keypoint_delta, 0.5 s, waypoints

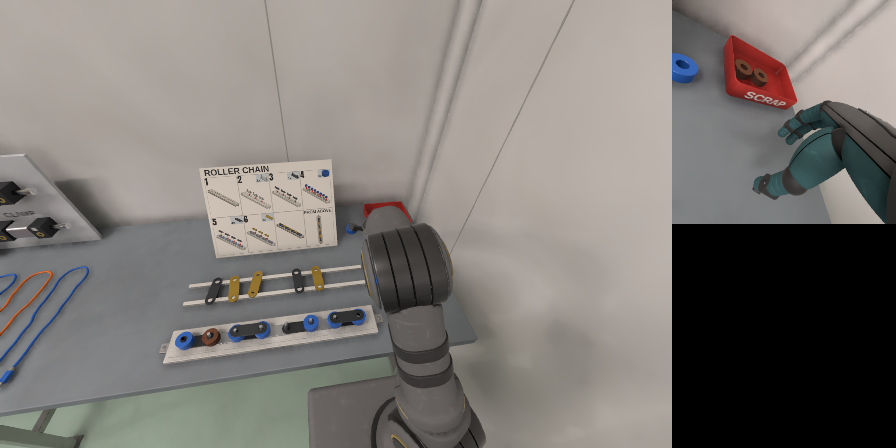R 158 584 536, 3 100 7, 58 -7 81, 52, tips 13 7 105, 18 72 106, 4 72 106. Base. Head -8 43. Camera 669, 0 68 73, 100 0 0

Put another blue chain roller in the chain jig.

R488527414483495485501505482t500500500i500500500m500500500 B500500500
